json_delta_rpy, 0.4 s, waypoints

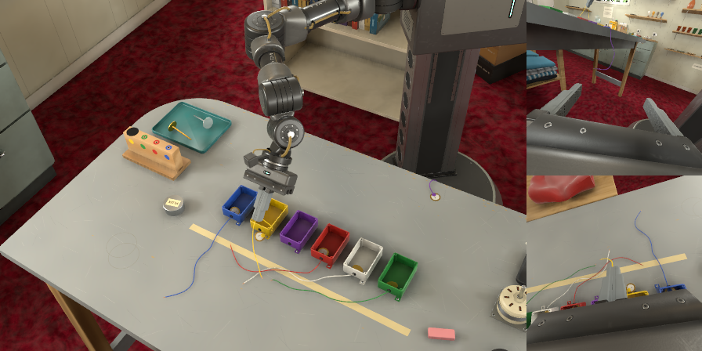R 633 -652 978, 52 -39 -76, -61 -79 0, 0. L 474 137 744, -14 -98 -13, -99 14 -3, 110. Camera 1514 -609 2062, -68 -2 -73, 7 99 -8

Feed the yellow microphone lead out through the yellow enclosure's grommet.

{"right": {"position": {"x": 13.3, "y": -2.0, "z": -8.2}, "rotation": {"roll": 9.5, "pitch": 12.4, "yaw": 0.6}}, "left": {"position": {"x": 0.1, "y": 0.1, "z": 0.1}}}
